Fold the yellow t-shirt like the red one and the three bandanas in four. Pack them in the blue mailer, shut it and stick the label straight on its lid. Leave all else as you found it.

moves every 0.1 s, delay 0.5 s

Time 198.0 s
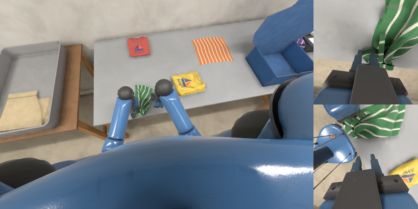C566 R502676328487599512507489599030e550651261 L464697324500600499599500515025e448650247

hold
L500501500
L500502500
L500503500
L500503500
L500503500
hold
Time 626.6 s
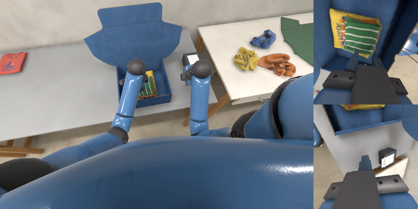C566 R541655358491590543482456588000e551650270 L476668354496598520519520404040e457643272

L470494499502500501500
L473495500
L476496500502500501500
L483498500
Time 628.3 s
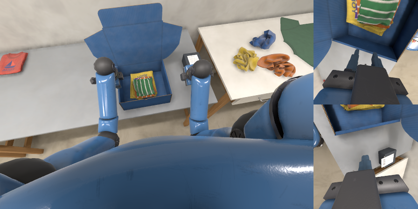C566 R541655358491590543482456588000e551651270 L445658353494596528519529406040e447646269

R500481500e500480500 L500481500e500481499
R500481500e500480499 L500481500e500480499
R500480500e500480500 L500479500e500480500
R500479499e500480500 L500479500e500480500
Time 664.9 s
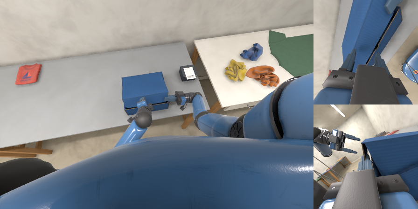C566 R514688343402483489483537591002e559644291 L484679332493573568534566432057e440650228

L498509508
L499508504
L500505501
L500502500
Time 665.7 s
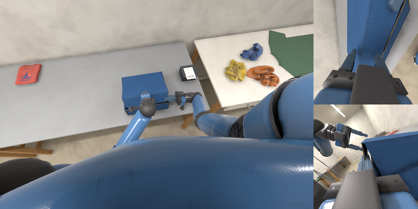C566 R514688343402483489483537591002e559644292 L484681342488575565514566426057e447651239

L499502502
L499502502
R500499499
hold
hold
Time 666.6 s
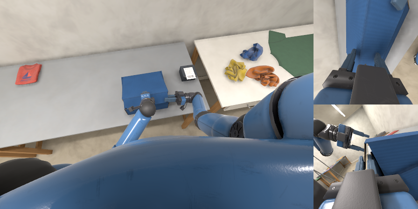C566 R514688343402484488483537592013e559645292 L484682343488575564514566426057e448651239

R512502501500504498500
R512501501501505498500
R513501501501506498500
R513500502500507495500
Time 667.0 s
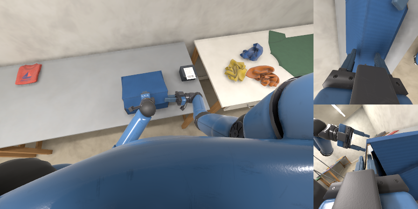C566 R514688343402483488483537592013e559644292 L484682343488575565514566426057e448651239

R512499502500508492500
R511497501500508492500
R511494501501508492500
R511492501501509492500
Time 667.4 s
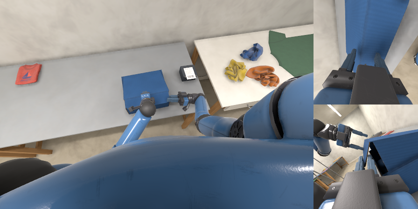C566 R519689343401487495490537593014e560646287 L484682343488575565514566426057e448651239

R511492501501508492500
R509493501501506494500
R506495501501505496500
hold
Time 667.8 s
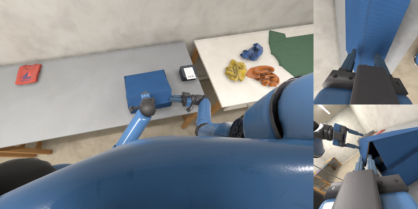C566 R523689344400495504502538593015e559649277 L484682343488575565514566426057e448651239

hold
hold
R500499500500500501497
R500499500500500500523
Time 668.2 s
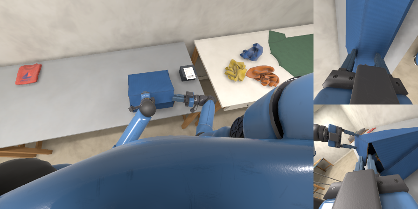C566 R528686345402508517519536591014e556650267 L484682343488575565514566426057e448651239

hold
hold
hold
hold
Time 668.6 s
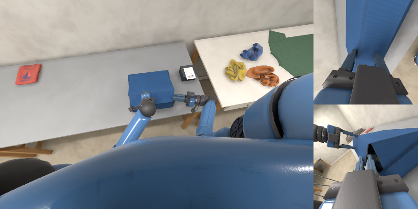C566 R528686345402510519521535591013e555651266 L484682343488575565514566426057e448651239

hold
hold
R500500500
hold
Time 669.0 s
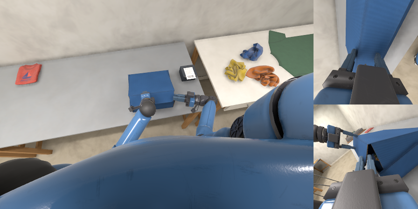C566 R529685345402510519522536591017e555651266 L484682343488575565514566426057e448651239

R500499499
R500498498
R500498498
R500499498
hold
R501499500
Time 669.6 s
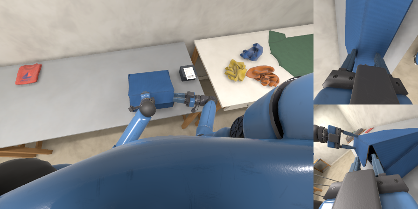C566 R529685345402510519522535591036e555651266 L484682343488575564514566426057e448651239

R505499501
R509498501
R511498501
R512498502
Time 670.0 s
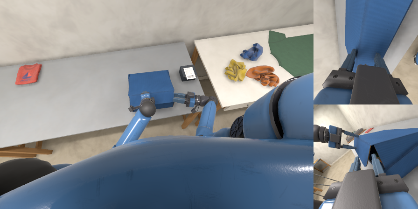C566 R529685344402510519522535591036e555651265 L484682343488575564514566426057e448651239

R512498502
R510498501
R506499501
hold
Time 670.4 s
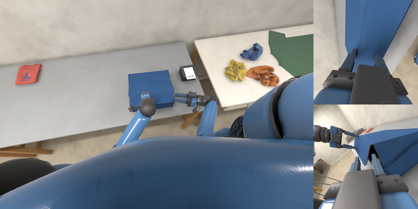C566 R531684344402510519522535591036e555651265 L484682343488575564514566426057e448651239

hold
hold
hold
hold
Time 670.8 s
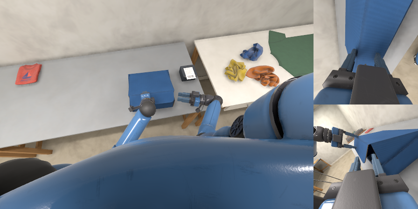C566 R536683344402510519522535591036e557650267 L484682343488575564514566426057e448651239

hold
R500500501
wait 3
R502498502500499499497
R505497504501499498500
R509494509502499495500
R512491514502498492497
R514489519503497490500
R514488522504496489497
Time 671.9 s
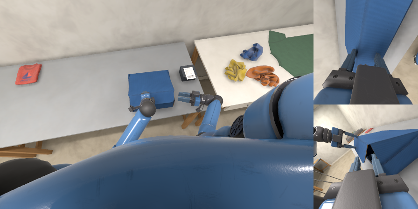C566 R536683345402510519521535591036e557650268 L484682343488575564514566426057e448651239

R510487524504496488500
R506486525504496487497
R501486525504496487500
R496487525504496486497
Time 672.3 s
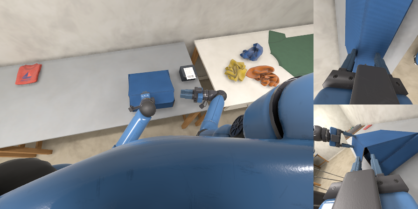C566 R540681349403517517522532592030e559650272 L484682343488575565514566426057e448651239

R492488525504496486500
R490489525505495486497
R488489524505495487500
R486489524504496487497
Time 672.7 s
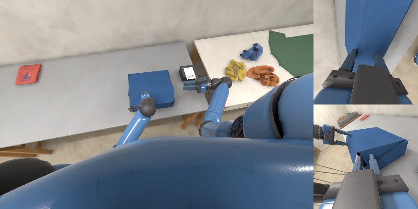C566 R545674360407536512521521596024e563648280 L484682343488575564514566426057e448651239

R485491524504497487500
R485492524504497487497
R484493524504496487500
R483494523504496487497
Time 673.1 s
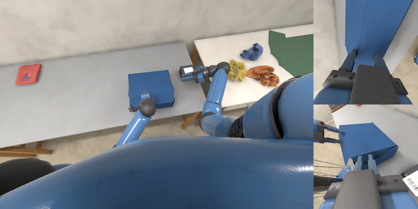C566 R541669371416554509517510598018e564645290 L484682343488575565514566426057e448651239

R481496522504496487500
R479497521504496488497
R477498519504497489500
R476498516503497490500
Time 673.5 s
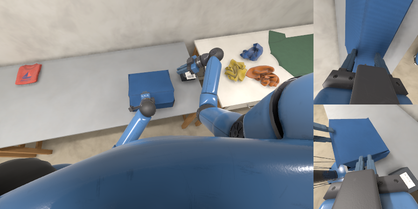C566 R535665382428569509513501599012e561641299 L484682343488575564514566426057e448651239

R475498515503497490500
R475499515504497490500
R474499515504497490500
R474499515503497489500
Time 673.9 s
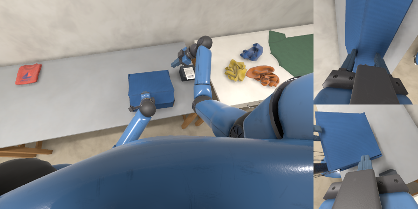C566 R526664391442581509506493600001e556636308 L484682343488575564514566426057e448651239

R475499514503497489500
R475500515504497490500
R475501516503497491500
R475500515502498493500
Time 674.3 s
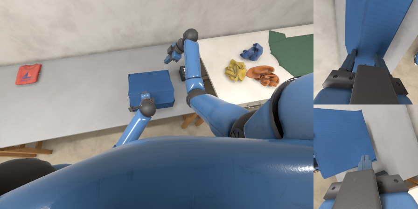C566 R515663398454588511499488599001e549632314 L484682343488575564514566426057e448651239

R477501513502498494500
R480502511502498495500
R486501508502498496500
R492501505502499497500
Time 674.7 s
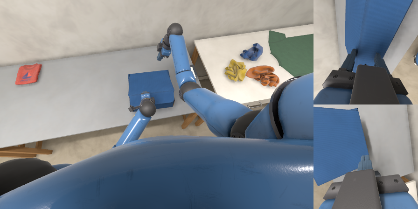C566 R505663404467593513493484598001e540626320 L484682343488575564514566426057e448651239

R497501502
hold
hold
R500501500
